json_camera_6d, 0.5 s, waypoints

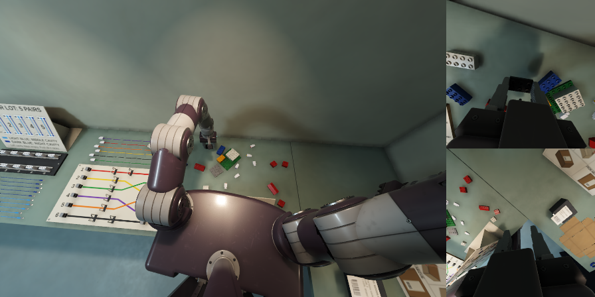R 468 183 498, 1 50 86, 75 57 -34, 42. L -87 -18 1010, -1 50 87, 100 0 1, 47. Base. Head 12 60. Camera 926, 0 -50 -87
{"right": {"position": [0.468, 0.183, 0.498], "rotation": [0.664, -0.649, 0.372, 0.748, 0.571, -0.339], "gripper": 0.042}, "left": {"position": [-0.087, -0.018, 1.010], "rotation": [0.000, -0.867, 0.498, 1.000, 0.003, 0.005], "gripper": 0.047}, "base": [0.000, 0.000, 0.000], "head": [0.208, 1.047]}

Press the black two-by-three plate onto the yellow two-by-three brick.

{"right": {"position": [0.468, 0.183, 0.498], "rotation": [0.664, -0.649, 0.372, 0.748, 0.571, -0.339], "gripper": 0.042}, "left": {"position": [-0.032, 0.027, 0.980], "rotation": [-0.541, -0.728, 0.420, 0.841, -0.469, 0.271], "gripper": 0.037}, "base": [0.000, 0.000, 0.000], "head": [0.209, 1.047]}
